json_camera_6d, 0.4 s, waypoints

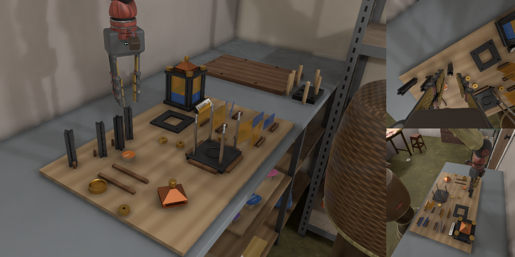R -177 -90 927, -4 86 50, 87 -21 44, 33. Camera 546, 5 -86 -50
{"arm": {"position": [-0.177, -0.090, 0.927], "rotation": [-0.484, -0.457, 0.746, 0.874, -0.211, 0.438], "gripper": 0.033}}

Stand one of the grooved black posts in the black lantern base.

{"arm": {"position": [-0.181, -0.053, 0.950], "rotation": [-0.419, -0.470, 0.777, 0.907, -0.177, 0.382], "gripper": 0.033}}
